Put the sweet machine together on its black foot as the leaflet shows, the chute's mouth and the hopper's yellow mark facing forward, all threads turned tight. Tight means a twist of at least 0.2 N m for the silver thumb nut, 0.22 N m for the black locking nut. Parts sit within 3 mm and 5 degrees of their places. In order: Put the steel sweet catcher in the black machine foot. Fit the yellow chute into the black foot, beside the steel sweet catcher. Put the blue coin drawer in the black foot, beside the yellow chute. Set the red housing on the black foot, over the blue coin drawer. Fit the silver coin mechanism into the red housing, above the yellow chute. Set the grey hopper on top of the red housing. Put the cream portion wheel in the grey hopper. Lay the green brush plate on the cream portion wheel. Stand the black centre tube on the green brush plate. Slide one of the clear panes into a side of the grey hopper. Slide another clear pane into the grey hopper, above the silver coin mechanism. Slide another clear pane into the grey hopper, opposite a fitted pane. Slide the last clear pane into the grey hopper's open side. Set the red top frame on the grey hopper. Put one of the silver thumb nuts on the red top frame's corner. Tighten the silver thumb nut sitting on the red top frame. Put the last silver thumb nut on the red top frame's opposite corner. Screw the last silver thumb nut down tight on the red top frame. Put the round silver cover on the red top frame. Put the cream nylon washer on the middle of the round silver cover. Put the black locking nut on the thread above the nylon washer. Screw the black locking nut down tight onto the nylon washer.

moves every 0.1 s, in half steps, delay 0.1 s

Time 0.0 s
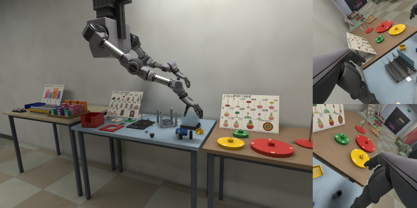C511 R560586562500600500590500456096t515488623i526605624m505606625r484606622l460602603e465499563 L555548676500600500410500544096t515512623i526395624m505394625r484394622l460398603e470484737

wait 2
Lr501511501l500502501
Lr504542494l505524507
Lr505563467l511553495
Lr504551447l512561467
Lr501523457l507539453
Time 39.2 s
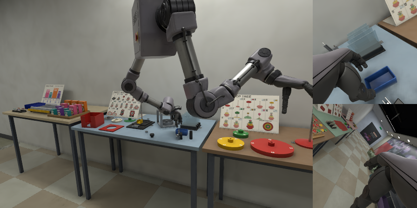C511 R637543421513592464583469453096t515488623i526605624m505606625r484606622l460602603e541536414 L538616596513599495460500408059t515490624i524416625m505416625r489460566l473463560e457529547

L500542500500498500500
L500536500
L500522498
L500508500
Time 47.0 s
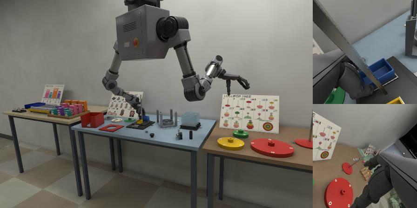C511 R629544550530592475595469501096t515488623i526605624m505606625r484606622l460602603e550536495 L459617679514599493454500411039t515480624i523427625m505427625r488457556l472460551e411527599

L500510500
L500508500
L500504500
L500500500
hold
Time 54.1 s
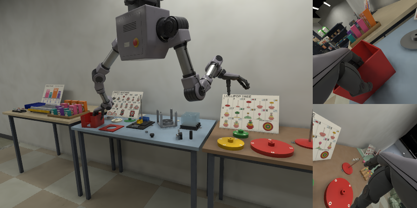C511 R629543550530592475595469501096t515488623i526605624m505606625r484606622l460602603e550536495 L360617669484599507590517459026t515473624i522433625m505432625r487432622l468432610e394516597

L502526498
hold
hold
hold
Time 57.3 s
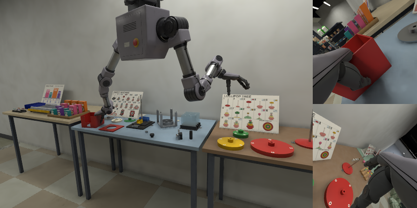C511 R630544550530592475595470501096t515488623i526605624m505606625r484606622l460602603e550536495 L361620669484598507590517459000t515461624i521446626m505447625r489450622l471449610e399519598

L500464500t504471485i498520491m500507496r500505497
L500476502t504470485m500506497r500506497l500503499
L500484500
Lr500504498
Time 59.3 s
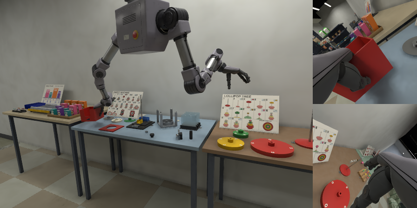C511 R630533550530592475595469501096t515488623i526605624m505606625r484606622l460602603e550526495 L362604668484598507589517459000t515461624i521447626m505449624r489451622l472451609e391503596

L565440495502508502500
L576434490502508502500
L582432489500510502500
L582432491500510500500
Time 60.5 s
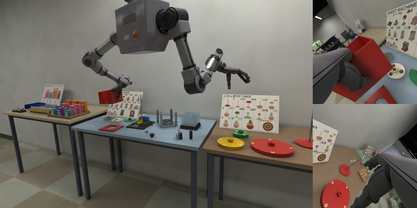C511 R629533550530592475595469501096t515488623i526605624m505606625r484606622l460602603e550526495 L414561662486598510579518441000t515461624i521447626m505448624r489451622l471450609e377483601

L582434489500508502500r500506497l499501500
L586436489502508502500l499502499
L588446494502506502500l499502499
L594456494502504500500l499501500
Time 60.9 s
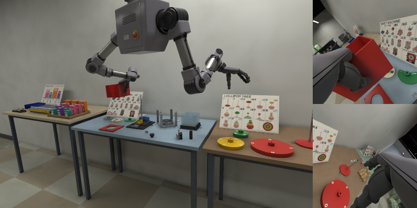C511 R629533550530592475595469501096t515488623i526605624m505606625r484606622l460602603e550526495 L430549660486598511576518437000t515461624i521447626m505448624r489451622l472451609e388501593

L597466497l498500500
L601476497502500502500l499500500
L601488499502498502500l499501500
L603492500502496502500l499501500
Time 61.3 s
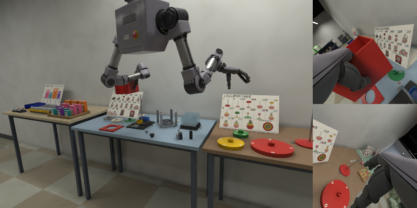C511 R630533550530592475595469501096t515488623i526605624m505606625r484606622l460602603e550526495 L452544659487599511576517437000t515461624i521447626m505448624r489451622l471450609e422524582

L603494500502496502500l499501500
L601494501502496502500l499501500
L583496501l499501500
L560496502502498500500l499502500
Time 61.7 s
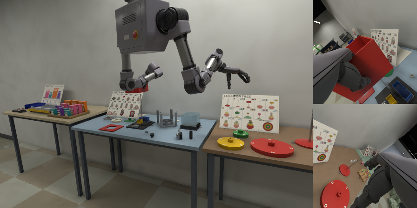C511 R630533550530592475595469501096t515488623i526605624m505606625r484606622l460602603e550526495 L474544658486598510578518440000t515461624i521447626m505448624r489451622l471451609e452529578

L534498501l499502499
Ll499502499
Ll499502499
Ll498500500
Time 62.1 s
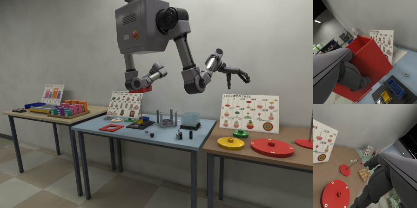C511 R629533550530592475595470501096t515488623i526605624m505606625r484606622l460602603e550526495 L477544658486598510578517440000t515461624i521447626m505448624r489451622l472451609e457529578

Ll498500500
Ll498500500
Ll498501500
Ll498501500
L500500500502498502500l498501500
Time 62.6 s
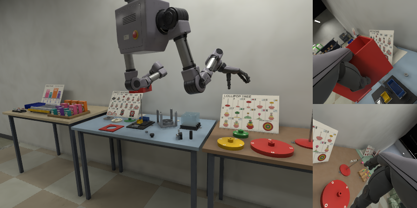C511 R629533550530592475595470501096t515488623i526605624m505606625r484606622l460602603e550526495 L477544659486599511578517440000t515461624i521447626m505448624r489451622l471451609e457529578

L502512500505498507500l498501500
L502528500509496511500l498501500
L500550500
L500570502
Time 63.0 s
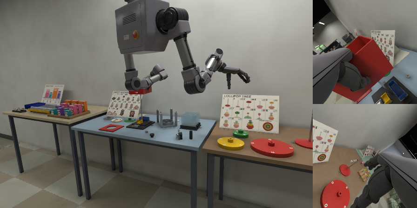C511 R630533550530592475595469501096t515488623i526605624m505606625r484606622l460602603e550526495 L477550659482597513579523442000t515461624i521447626m505448624r489451622l471451609e457529575

L500576502502500502500
L500580500
L500578500
L500576500
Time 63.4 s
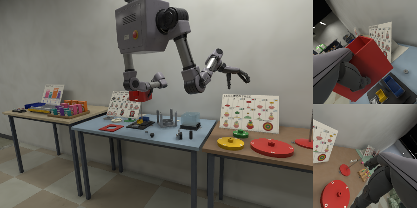C511 R629533550530592475595470501096t515488623i526605624m505606625r484606622l460602603e550526495 L477568659481597514579523443000t515461624i521447626m505448624r489451622l471451609e455529574

L500576500
L500580500
L500580500
L500578502
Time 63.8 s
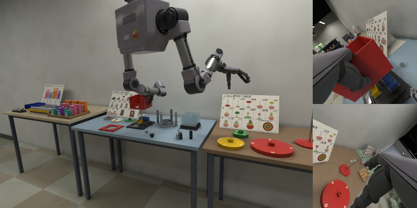C511 R629533550530592475595470501096t515488623i526605624m505606625r484606622l460602603e550526495 L477585659481597514579523443000t515461624i521447626m505448624r489451622l471451609e455529576

L500576500
L500576500m500502499l500502499
L502578500
L500576500
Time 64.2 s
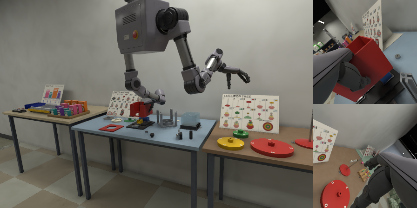C511 R629533550530592475595469501096t515488623i526605624m505606625r484606622l460602603e550526495 L477605659481597514579523443000t515461624i521447626m505448624r489451622l472451609e458529580

L500568500i498520490l499500500
L500556500
L500532502
L500508502
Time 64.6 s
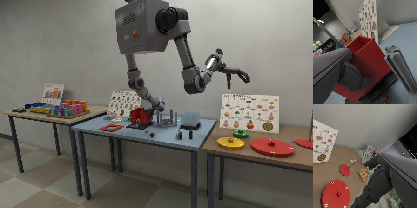C511 R629533550530592475595469501096t515488623i526605624m505606625r484606622l460602603e550526495 L477615659481597514579523443000t515461624i521447626m505448624r489451622l471451609e463528586

hold
hold
hold
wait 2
L500500500
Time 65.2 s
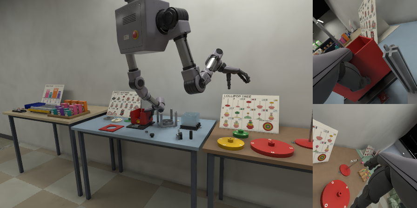C511 R629533550530592475595470501096t515488623i526605624m505606625r484606622l460602603e550526495 L477615659481597514579523443000t515461624i521447626m505448624r489451622l471451609e463528586

L502502500501500504500
L502504502
L502506502
L500508502
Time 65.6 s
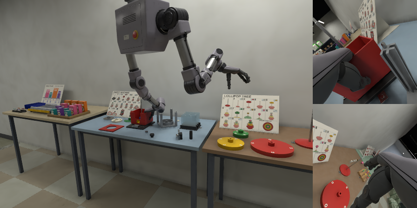C511 R629533550530592475595469501096t515488623i526605624m505606625r484606622l460602603e550526495 L477617659480597514578524443000t515461624i521447626m505448624r489451622l471451609e464528587

L500506502
L500506500
L500506500
L500504500
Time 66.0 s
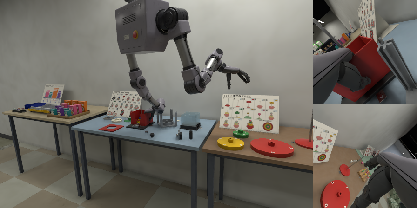C511 R629533550530592475595470501096t515488623i526605624m505606625r484606622l460602603e550526495 L477618659480597514578524443000t515461624i521447626m505448624r489451622l471451609e466527589

hold
L500498500
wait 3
Lm500501500r500506497
hold
L500500500500500500500t502480492i499513495r500504498
Lt500495499i500503499m500501500r500501500
Lt500501500i500499500m500500499r500499500l500499500
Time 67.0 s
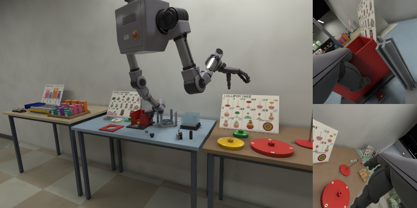C511 R629533550530592475595470501096t515488623i526605624m505606625r484606622l460602603e550526495 L477618659481597513579523443000t515462624i521447626m505448625r489451622l471451609e466527589

L500500500m500499500
Lt500500499m500499499r500499500l500498500
Lt500500499i500499500m500498500r500499500
Lt500503500i500497500m500496500r500496500l499496500
Lt500506500i501491499m500493500r499493500l498493500
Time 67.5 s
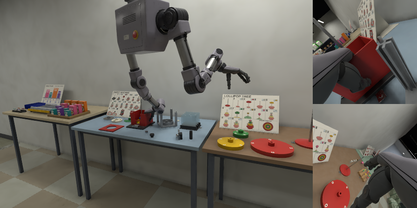C511 R629533550530592475595470501096t515488623i526605624m505606625r484606622l460602603e550526495 L477619659481597514578524443003t515464624i521445626m505446624r489449622l471449609e466527589

Li501491499m500494501r499490500l498490500
Lt500502500i501494499
L500494500t500499500i500499500
L500472500i500502500m500499500
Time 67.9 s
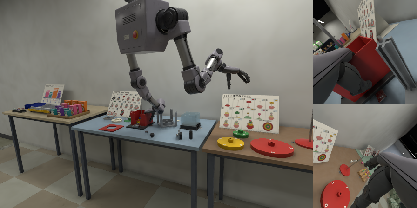C511 R629533550530592475595470501096t515488623i526605624m505606625r484606622l460602603e550526495 L477618659480597514578524443016t515469624i522436625m505440625r488440622l469439609e466527589

L500452500l500499500
L498444500
L500440500
L500440500
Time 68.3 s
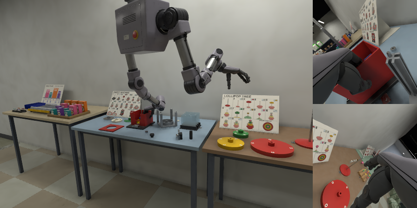C511 R629533550530592475595470501096t515488623i526605624m505606625r484606622l460602603e550526495 L477607659481597514578524443014t515468624i522438625m505439625r488439622l469438609e460529582

L501442496
L505444491
L513448481
L520462470
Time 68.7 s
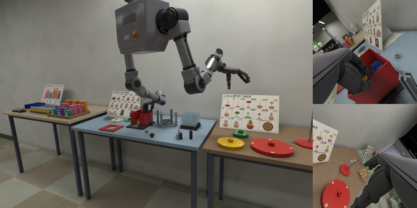C511 R629533550530592475595470501096t515488623i526605624m505606625r484606622l460602603e550526495 L478595657481597514578524443014t515468624i522439625m505439625r488439622l469438609e457529577

L521478466
L513492480
hold
hold
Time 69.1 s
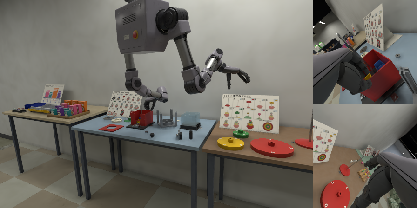C511 R629533550530592475595470501096t515488623i526605624m505606625r484606622l460602603e550526495 L481592653480597514578524443014t515468624i522439625m505439625r488439622l469438609e459529572

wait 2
Li500499501
Lt500507502i501491503m500496501r500502499
Lt499521503i502479503m500483503r501513489l502507497
Lt500532501i503466500m500472503r501523469l504520484
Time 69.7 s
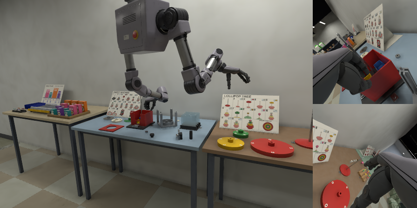C511 R629533550530592475595470501096t515488623i526605624m505606625r484606622l460602603e550526495 L481592653480597514578524443021t515471625i522433627m505437626r488440621l469438609e459529572

Lt500534498i503466497m500462499r501519455l505526465
Lt500526496i502477496r500506458l503516461
Lt500515497m500482497r500500478l500504469
Lr500500493l500499487
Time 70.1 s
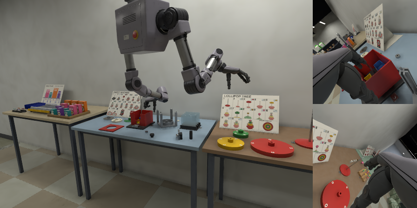C511 R629533550530592475595470501096t515488623i526605624m505606625r484606622l460602603e550526495 L481592653480597514578524443096t515510624i526395625m505396626r489461569l473464566e459529572

Lr500499497l500500495
Ll500500497
L501500496500506500500t500498501i500504501m500503500
L502504486498526500500t500494502i499508501m500506500r500500499
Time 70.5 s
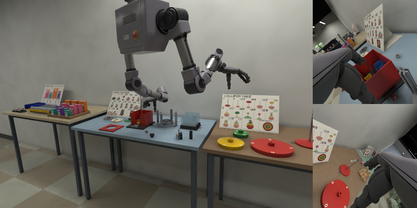C511 R629533550530592475595470501096t515488623i526605624m505606625r484606622l460602603e550526495 L481592653480597514578524442096t515512623i526395624m505393625r489460567l473463560e459529572

L501510474496544497500t500491502i499510501m500509500
L500512468494556497500t500489501i499510500m500510500
L503512466494564497500t500489500i499510500m500511500
L503512464495566495500t500491500i499510500m500511500
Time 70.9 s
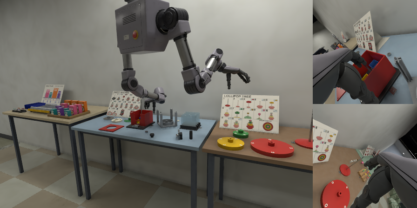C511 R629533550530592475595470501096t515488623i526605624m505606625r484606622l460602603e550526495 L482594647488598516550520416077t515500625i525409626m505406625r489460566l473463559e449527560

L501512464495564495500t500491500i499511500m500511500
L501512466492566497500t500491500i499510500m500511500
L503512466492564497500t500491500i499510500m500511500
L503512466492566497500t500491500i499510500m500511500
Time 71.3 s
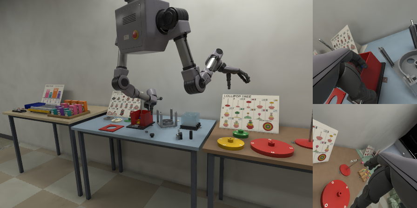C511 R629533550530592475595470501096t515488623i526605624m505606625r484606622l460602603e550526495 L483596640496599515512515402056t515490625i523421626m505418626r489460566l473463559e436523551

L503512466494564499500t500491500i499506500m500511500
L502512468494564499500t500491500i499506500m500505500
L504512468494564501500t500498500i500502500m500501500
L503512466494566503500t501491498i499507498m500506498r500500499l500499499
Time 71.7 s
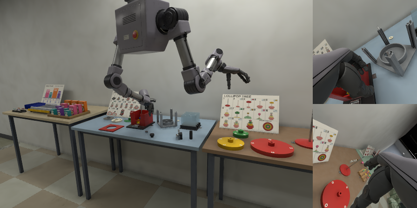C511 R629533550530592475595470501096t515488623i526605624m505606625r484606622l460602603e550526495 L484599633502599510466510406035t515480625i523430626m505429626r489460566l473463559e427520548

L504512468494564503500t500498500i500501500m500502500r500500501l500499500
L504512468493564505500t500497500i500501500m500501500r500500501
L506512467493566505500t500490498i500504499m500503499r500500498l500500499
L506512467493564505500t500499500i500499500m500499500r500500499l500501500
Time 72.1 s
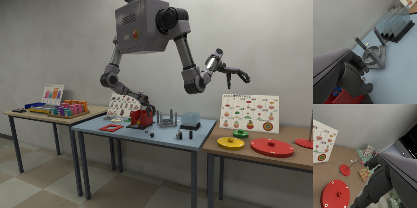C511 R629533550530592475595470501096t515488623i526605624m505606625r484606622l460602603e550526495 L485602626503600505427505432029t515476625i522432625m505431625r489460567l473462559e422519550

L504510468495562505500m500499500
L504508472495554505500m500498501r500500501l500500501
L503508478496542503500
L504506488496524501500
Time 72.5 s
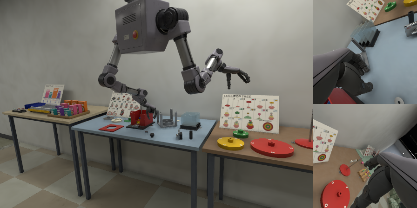C511 R629533550530592475595470501096t515488623i526605624m505606625r484606622l460602603e550526495 L486604619500600501405500470029t515475624i522431625m505431625r489460566l473463559e418519556

L500502498
hold
hold
B500498498
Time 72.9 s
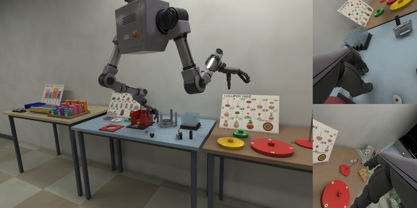C511 R629533550530592475595470501096t515488623i526605624m505606625r484606622l460602603e550526495 L486604618500600500403500474029t515475625i522431625m505431625r489460566l473462560e418520557

B499490490
B498476475
B496462460
B494450448
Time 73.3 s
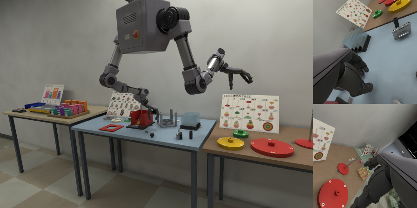C511 R634534538528592474595470496096t515488623i526605624m505606625r484606622l460602603e553526484 L494604613500600500402500479029t515475625i522431625m505431625r489460566l473462560e425520554

B493443441
B493439437
B493441439
B494448446
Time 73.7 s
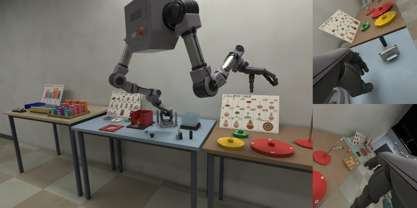C511 R647533490524592469593470480096t515488623i526605624m505606625r484606622l460602603e558526451 L522604589500600500400500496029t515475625i522431625m505431625r489460566l473462560e444520543

B495460457
B497473471
B498488486
hold
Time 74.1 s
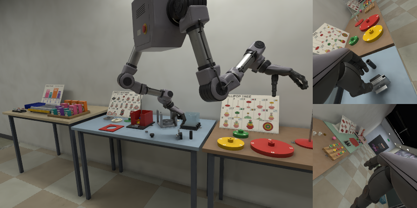C511 R650533458520592467590470469096t515488623i526605624m505606625r484606622l460602603e557526433 L537604571500600500400500507029t515475625i522431625m505431625r489460566l473462560e453520536

hold
hold
hold
hold
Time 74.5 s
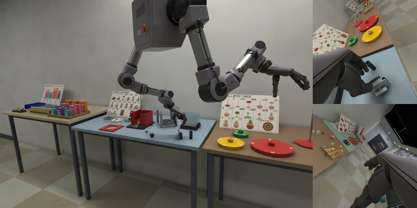C511 R650533459520592467590470469096t515488623i526605624m505606625r484606622l460602603e557526434 L537604571500600500400500508029t515475625i522431625m505431625r489460566l473462560e452520537

hold
L496516503
L493534507
L495544507
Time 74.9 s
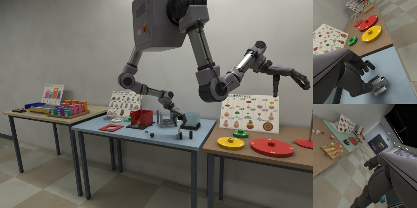C511 R650533459520592467590470469096t515488623i526605624m505606625r484606622l460602603e557526434 L536609572500600500400500508029t515475625i522431625m505431625r489460566l473462560e453520538

L498546502
L500544500
L500538500
L502522500
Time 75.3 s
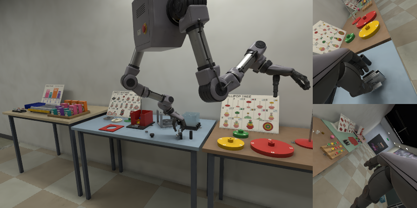C511 R650533459520592467590469469096t515488623i526605624m505606625r484606622l460602603e557526434 L536617572500600500400500508029t515475625i522431625m505431625r489460566l473462560e457522540

hold
hold
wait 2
Lt500495500i500504500m500503500
Lt500494500i500505500m500505500
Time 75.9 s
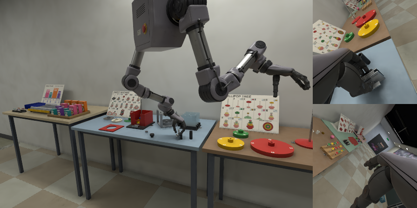C511 R650533459520592467590470469096t515488623i526605624m505606625r484606622l460602603e557526434 L536618572500600500400500508028t515474625i522432625m505432625r489460566l473462560e458522540

Lt500494500i500505500m500505500
Lt500495500i500505500m500505500
Lt500495500i500505500m500505500
Lt500495500i499505500m500505500
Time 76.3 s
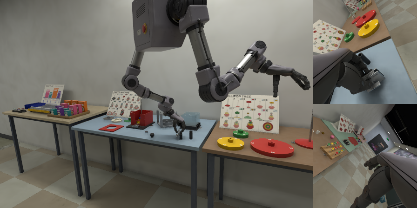C511 R650533459520592467590470469096t515488623i526605624m505606625r484606622l460602603e557526434 L536618572500600500400500508012t515467625i522439625m505439625r489460566l473462560e458522540

Lt500495500i499506500m500505500
Lt500501500i499506500m500505500
Lt500498499i500501499m500501499
Lt501485495i500506497m500505497r500500499l500500499
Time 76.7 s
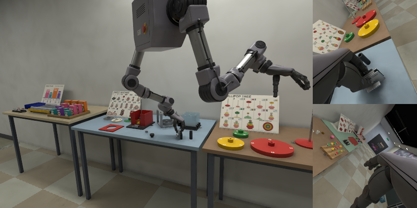C511 R650533459520592467590470469096t515488623i526605624m505606625r484606622l460602603e557526434 L536618572500600500400500508009t515467625i521443626m505442625r489460566l473462560e458522540

Lt503472489i499510495m500509495r500500497l500500497
Lt504467484i499516493m500514492
L497486504500496500500t504469485r500500497
L493464509500490500500m500515492r500500497l500500498
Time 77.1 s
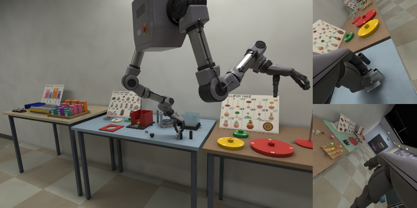C511 R650533459520592467590470469096t515488623i526605624m505606625r484606622l460602603e557526434 L536617572500600500400500506005t515463624i521442625m505442625r489460563l473462557e457522540

L483448518500482500500l500500498
L476444527500472500500i499517493r500500497l500500498
L474446531500466500500r500499497l500500498
L471446533500464500500
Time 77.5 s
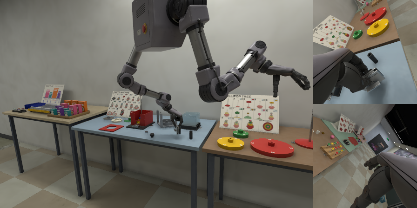C511 R650533459520592467590470469096t515488623i526605624m505606625r484606622l460602603e557526434 L532605578500600500401500488005t515463624i521442625m505442625r489460559l473462554e449518538

L471448534500464500500r500499498l500499498
L471448534500464500500
L473448533500464498500
L473448533502462498500r500499499l500499499
